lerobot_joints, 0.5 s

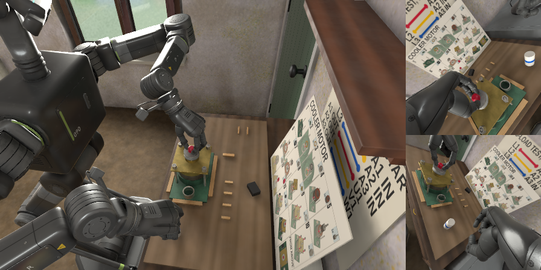R joints 119 81 -108 126 92 -58 11, 394 -274 164, -1 0 -100, 81 58 -1, 9, tips 17 30 106, 18 65 108, 6 43 74, -10 40 66, -21 39 59. L joints 103 28 -94 122 62 -77 80, 408 4 147, 0 0 -100, -94 34 0, 11, tips 16 -33 124, 24 -60 125, 5 -58 125, -10 -43 56, -22 -42 51. Torso joints 288. Base. Camera 546 -530 744, -13 70 -70, 99 15 -3
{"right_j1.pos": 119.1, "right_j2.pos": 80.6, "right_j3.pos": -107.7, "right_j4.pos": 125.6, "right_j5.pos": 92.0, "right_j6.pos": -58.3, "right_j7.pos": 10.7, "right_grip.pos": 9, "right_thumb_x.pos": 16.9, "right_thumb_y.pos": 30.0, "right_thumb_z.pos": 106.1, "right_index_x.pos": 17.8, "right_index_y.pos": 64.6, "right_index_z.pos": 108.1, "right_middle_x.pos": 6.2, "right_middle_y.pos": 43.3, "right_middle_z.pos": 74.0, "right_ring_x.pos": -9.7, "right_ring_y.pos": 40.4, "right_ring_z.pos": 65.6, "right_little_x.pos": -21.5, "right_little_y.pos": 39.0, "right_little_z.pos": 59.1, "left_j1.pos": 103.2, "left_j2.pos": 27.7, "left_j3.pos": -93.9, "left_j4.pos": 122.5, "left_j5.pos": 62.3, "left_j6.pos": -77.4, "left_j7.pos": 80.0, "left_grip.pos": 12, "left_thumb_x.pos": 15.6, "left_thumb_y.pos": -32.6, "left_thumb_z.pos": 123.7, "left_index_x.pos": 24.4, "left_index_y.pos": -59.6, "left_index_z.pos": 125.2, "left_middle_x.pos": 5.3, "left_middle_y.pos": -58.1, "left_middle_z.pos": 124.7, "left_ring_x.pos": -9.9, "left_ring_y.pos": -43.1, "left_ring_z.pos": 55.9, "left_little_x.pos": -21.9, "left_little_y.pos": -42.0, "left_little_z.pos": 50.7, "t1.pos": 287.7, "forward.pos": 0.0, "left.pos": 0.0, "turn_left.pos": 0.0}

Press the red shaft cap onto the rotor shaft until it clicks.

{"right_j1.pos": 119.1, "right_j2.pos": 80.6, "right_j3.pos": -107.7, "right_j4.pos": 125.6, "right_j5.pos": 92.0, "right_j6.pos": -58.3, "right_j7.pos": 10.7, "right_grip.pos": 9, "right_thumb_x.pos": 17.0, "right_thumb_y.pos": 29.9, "right_thumb_z.pos": 106.2, "right_index_x.pos": 18.4, "right_index_y.pos": 65.2, "right_index_z.pos": 108.1, "right_middle_x.pos": 6.2, "right_middle_y.pos": 43.3, "right_middle_z.pos": 73.6, "right_ring_x.pos": -9.7, "right_ring_y.pos": 40.4, "right_ring_z.pos": 65.4, "right_little_x.pos": -21.0, "right_little_y.pos": 39.0, "right_little_z.pos": 58.8, "left_j1.pos": 103.2, "left_j2.pos": 27.7, "left_j3.pos": -93.9, "left_j4.pos": 122.5, "left_j5.pos": 62.2, "left_j6.pos": -77.4, "left_j7.pos": 80.0, "left_grip.pos": 21, "left_thumb_x.pos": 15.6, "left_thumb_y.pos": -27.9, "left_thumb_z.pos": 123.7, "left_index_x.pos": 24.5, "left_index_y.pos": -65.4, "left_index_z.pos": 125.1, "left_middle_x.pos": 5.3, "left_middle_y.pos": -62.2, "left_middle_z.pos": 124.8, "left_ring_x.pos": -10.2, "left_ring_y.pos": -42.6, "left_ring_z.pos": 55.8, "left_little_x.pos": -21.3, "left_little_y.pos": -41.6, "left_little_z.pos": 50.9, "t1.pos": 287.6, "forward.pos": 0.0, "left.pos": -0.1, "turn_left.pos": 0.0}
